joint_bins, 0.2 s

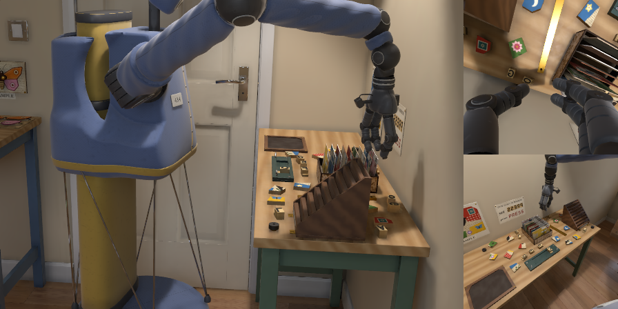R joints 126 33 -121 94 -73 30 28, 830 -215 981, 3 8 -100, -50 86 5, 39, tips 0 -32 176, 15 30 178, -15 29 178. Torso joints 510. Base. Camera 824 -1874 1414, -24 93 -28, 97 26 3

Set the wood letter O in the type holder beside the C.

115 126 125 118 136 120 137 65 128 128 128 128 128 128 128 128 128 129 128 128 128
